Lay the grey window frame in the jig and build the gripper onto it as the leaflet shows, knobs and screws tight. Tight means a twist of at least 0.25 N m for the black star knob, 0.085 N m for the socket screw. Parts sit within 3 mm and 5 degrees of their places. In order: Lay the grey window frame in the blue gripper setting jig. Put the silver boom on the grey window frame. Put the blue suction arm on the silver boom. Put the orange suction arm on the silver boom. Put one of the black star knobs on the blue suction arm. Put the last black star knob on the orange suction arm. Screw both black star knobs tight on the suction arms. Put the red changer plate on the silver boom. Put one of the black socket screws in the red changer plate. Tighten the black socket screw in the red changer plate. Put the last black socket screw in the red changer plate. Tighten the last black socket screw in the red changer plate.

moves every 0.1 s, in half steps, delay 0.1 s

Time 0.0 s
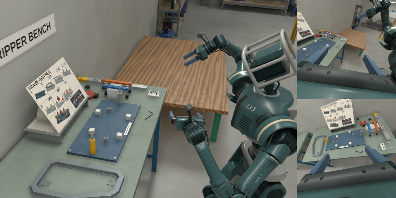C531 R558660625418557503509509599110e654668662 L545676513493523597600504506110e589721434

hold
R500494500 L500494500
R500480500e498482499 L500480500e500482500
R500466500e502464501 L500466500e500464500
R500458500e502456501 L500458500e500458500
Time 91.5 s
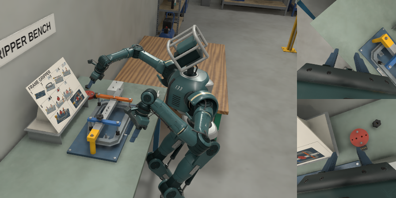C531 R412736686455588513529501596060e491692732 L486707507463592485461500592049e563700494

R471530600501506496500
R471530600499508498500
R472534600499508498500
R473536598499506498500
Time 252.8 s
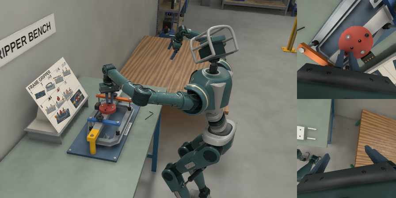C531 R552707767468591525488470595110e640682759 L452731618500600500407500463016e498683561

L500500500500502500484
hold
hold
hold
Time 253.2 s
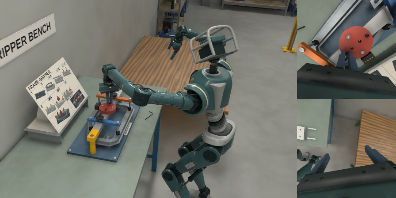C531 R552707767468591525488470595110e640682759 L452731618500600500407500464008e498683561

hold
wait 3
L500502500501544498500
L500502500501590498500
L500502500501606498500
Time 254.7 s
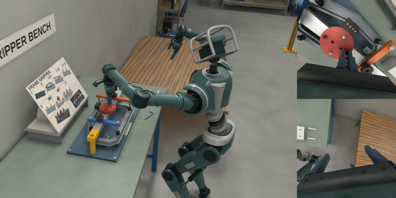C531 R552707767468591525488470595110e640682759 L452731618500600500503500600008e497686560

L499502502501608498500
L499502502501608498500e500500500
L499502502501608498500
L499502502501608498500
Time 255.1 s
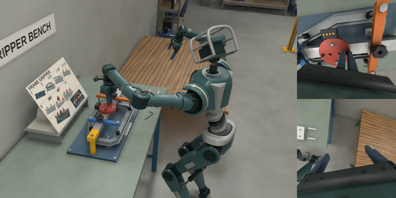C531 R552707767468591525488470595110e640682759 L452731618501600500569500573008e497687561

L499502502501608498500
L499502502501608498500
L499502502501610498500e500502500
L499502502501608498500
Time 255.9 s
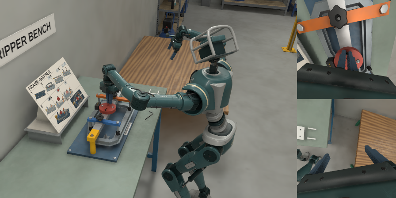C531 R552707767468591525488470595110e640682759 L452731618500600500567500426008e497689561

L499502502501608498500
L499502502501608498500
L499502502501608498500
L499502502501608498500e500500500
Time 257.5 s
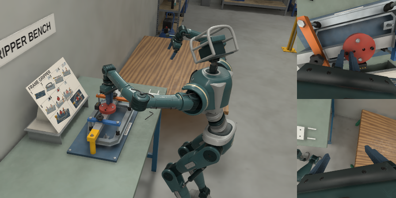C531 R552707767468591525488470595110e640682759 L451731618501600500458500409016e496690561

L500498500499396502500
L500498500500392500500e502492501
L500500500500392500500
L500500500499392502500
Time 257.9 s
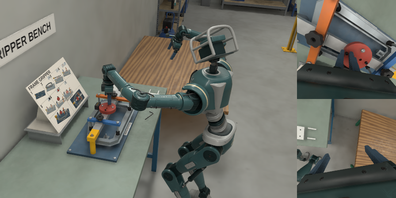C531 R552707767468591525488470595110e640682759 L451731618501600500528500404016e496689561

L500500500499392502500
L500500500501392502500
L500500500501392502500e503492497
L500500500499392502500
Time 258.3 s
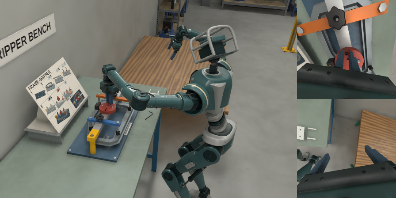C531 R552707767468591525488470595110e640682759 L451731618500600500594500465016e497688561

L500500500499392502500
L500502500500392500500
L500500500502392501500
L500500500501392502500e502492499
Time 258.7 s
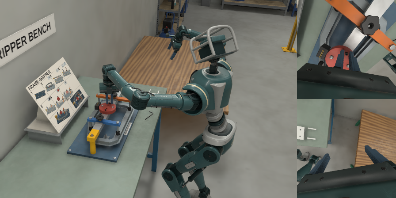C531 R552707767468591525488470595110e640682759 L451731618501600500594499535016e497688561

L500500500499392502500
L500498500499392502500
L500500500499390502500
L500500500499392502500
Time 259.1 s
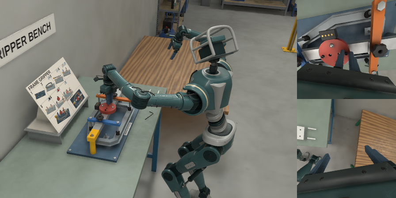C531 R552707767468591525488470595110e640682759 L452731618500600500537500593016e497687561

L500500500500392500500e502492501
L500500500502392501500
L500500500501392502500
L501500498499392502500
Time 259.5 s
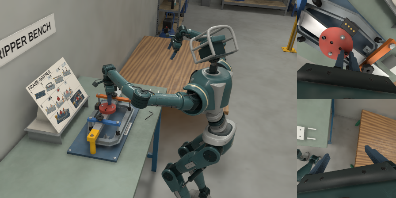C531 R552707767468591525488470595110e640682759 L452731618500600500457500590016e497686560

L500500500500392500500e501490502
L500500500500392500500
L500500500499392502500
L500500500499392502500
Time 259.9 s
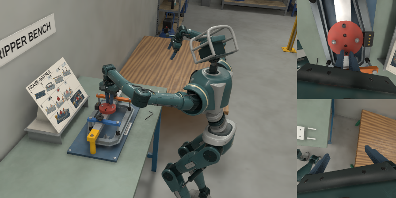C531 R552707767468591525488470595110e640682759 L452731618500600500405500530016e498684561

L500500500500392500500
L500500500500400500500
L500500500499438502500
L500500500500478500500
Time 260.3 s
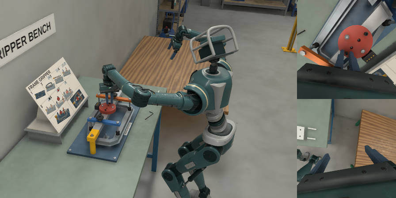C531 R552707767468591525488470595110e640682759 L452731618500600500407500464016e498684561

hold
L500500500500500500484
hold
hold
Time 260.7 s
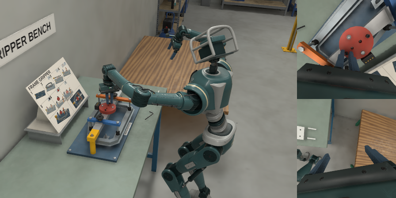C531 R552707767468591525488470595110e640682759 L452731618501600500407500462010e498684561

hold
hold
hold
L500500500500546500500e500498500
L500500500501592498500
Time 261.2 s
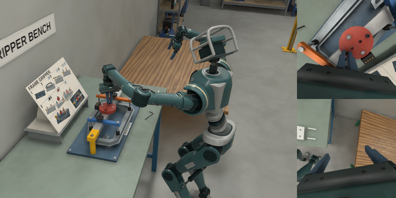C531 R552707767468591525488470595110e640682759 L452731618500600500403500476009e498684561

L500500500501606498500
L500500500501608498500
L500500500501608498500e500500500
L500500500501608498500
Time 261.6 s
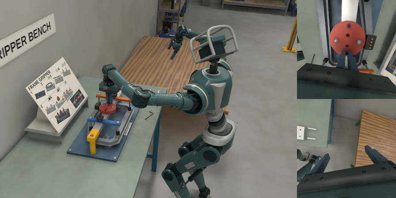C531 R552707767468591525488470595110e640682759 L452731618501600500416500554009e498685560

L498500499500608500500
L498500499500608500500
L498500499500608500500
L498500499498608499500
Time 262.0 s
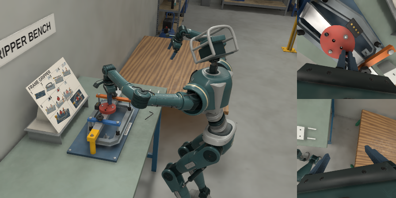C531 R552707767468591525488470595110e640682759 L452731618500600500493500600009e497686560

L498500501498608499500e499498504
L498500501501608498500
L498500501501606498500
L499500502500608500500
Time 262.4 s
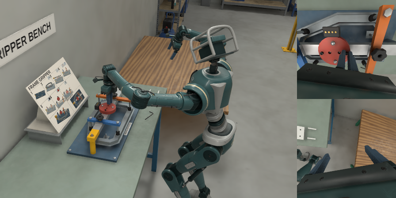C531 R552707767468591525488470595110e640682759 L452731618501600500560500580009e497687561

L499500502500608500500
L499500502501608498500e500500500
L499500502501608498500
L499500502501608498500
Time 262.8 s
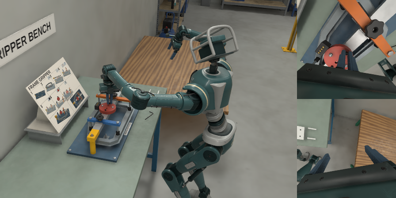C531 R552707767468591525488470595110e640682759 L452731618500600500599500510009e497688560

L499500502501608498500
L499500502501608498500
L499500502501608498500e499500502
L499500502501608498500
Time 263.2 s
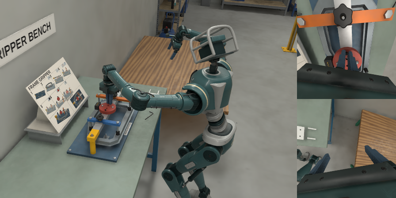C531 R552707767468591525488470595110e640682759 L452731618500600500568500427009e497689561

L499500502501608498500
L499500502501608498500
L499500502500608500500
L499500502500610500500e500498500
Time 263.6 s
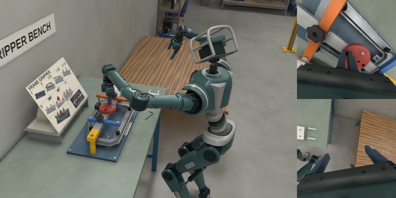C531 R552707767468591525488470595110e640682759 L452731618500600500494500400009e496690561

L499500502501610498500
L499500502501602498500
L499500502500564500500
hold
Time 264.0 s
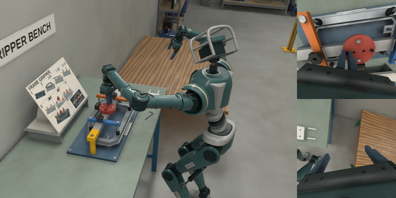C531 R552707767468591525488470595110e640682759 L451731618500600500440500420008e496690561

L502500501500504500500
hold
L502500501500500500515
L502500501500500500508
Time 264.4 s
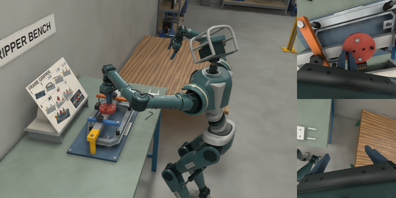C531 R552707767468591525488470595110e640682759 L451731618500600500438500421013e496690561

hold
hold
L498500499500492500500
L498500499500456500500
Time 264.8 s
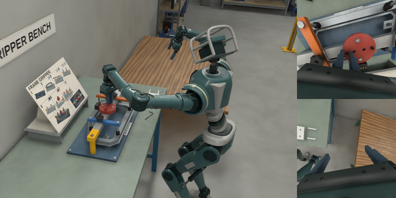C531 R552707767468591525488470595110e640682759 L451731618500600500440500420016e496690561

L500500500500418500500
L500500500500400500500e502492499
L500500500499402502500
L500500500499440502500
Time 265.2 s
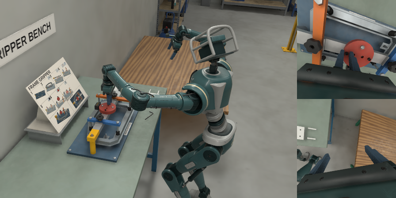C531 R552707767468591525488470595110e640682759 L451731618500600500504500400016e496689561

L500502500500480500500
hold
L500500500500500500484
hold
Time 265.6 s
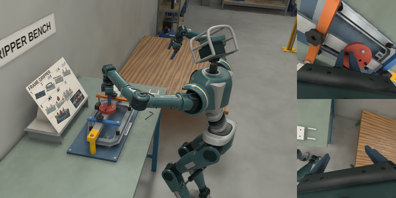C531 R552707767468591525488470595110e640682759 L451731618501600500513500401010e496689561

hold
hold
hold
hold
L499500502500528500500
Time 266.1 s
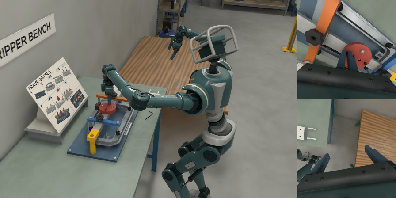C531 R552707767468591525488470595110e640682759 L451731618501600500513499401008e496689561

L499500502500556500500
L499500502501570498500
L501500502501572498500
L501500502500546500500
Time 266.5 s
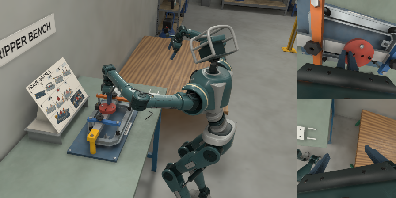C531 R552707767468591525488470595110e640682759 L451731618501600499467500406009e496690561

L500500500502516501500
hold
hold
L499500502500500500514
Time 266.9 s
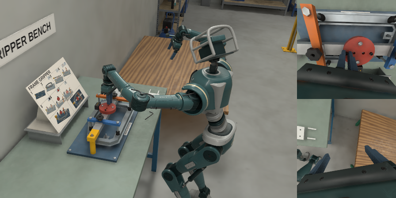C531 R552707767468591525488470595110e640682759 L451731618500600500460500408009e496690561

hold
L500500500
hold
hold
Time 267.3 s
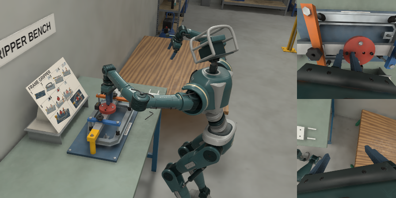C531 R552707767468591525488470595110e640682759 L451731618500600500460500408023e496690561

hold
L500498500500500500493
L500498500500492500500
L500498500500454500500
L500498500500414500500e502492501
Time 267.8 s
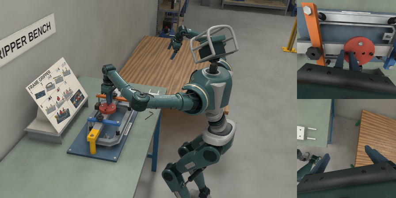C531 R552707767468591525488470595110e640682759 L451731618501600500483500401016e496690561

L500500500500396500500
L500500500499392502500
L500500500499392502500
L500500500499398502500
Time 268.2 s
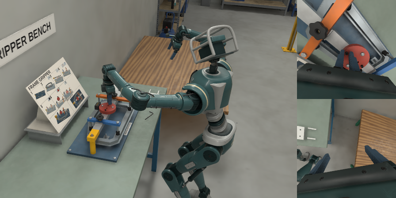C531 R552707767468591525488470595110e640682759 L451731618501600500552500415016e496689561

L500500500500438500500
L500500500500478500500
hold
L500500500500500500484
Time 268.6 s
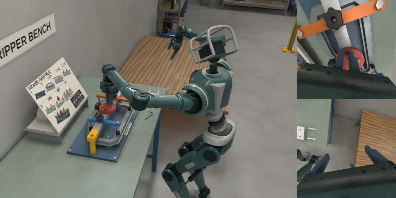C531 R552707767468591525488470595110e640682759 L451731618501600500574499433016e496689561

hold
hold
hold
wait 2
L499500502502536501500e503494497
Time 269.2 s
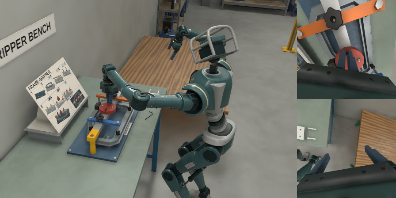C531 R552707767468591525488470595110e640682759 L452731618501600500574499433008e496689561

L499500502500570500500
L499500502500582500500
L498500501501582498500
L498500501501582498500
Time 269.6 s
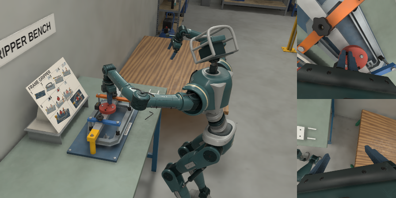C531 R552707767468591525488470595110e640682759 L452731618500600500534500406008e497689561

L498500501500582500500
L499500502500582500500
L499500502500578500500
L499500502500550500500
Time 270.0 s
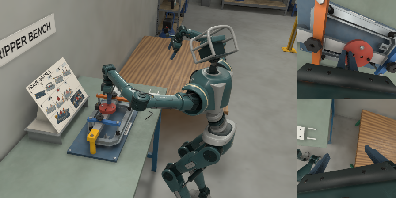C531 R552707767468591525488470595110e640682759 L451731618500600500474500404009e496690561

hold
hold
hold
L502500501500500500514
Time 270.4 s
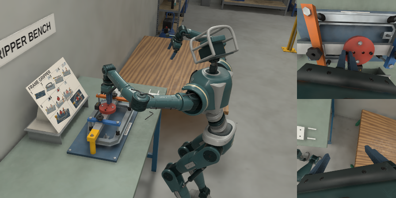C531 R552707767468591525488470595110e640682759 L451731618500600500460500408008e496690561

hold
L500500500
hold
hold
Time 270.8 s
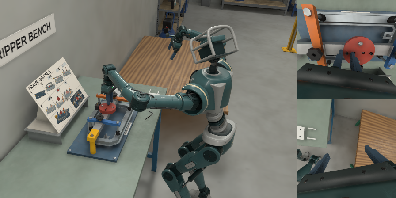C531 R552707767468591525488470595110e640682759 L452731618500600500460500408022e496690561

hold
L500500500500468500494e502492499
L500500500500436500500
L500500500500424500500
L500502500500430500500
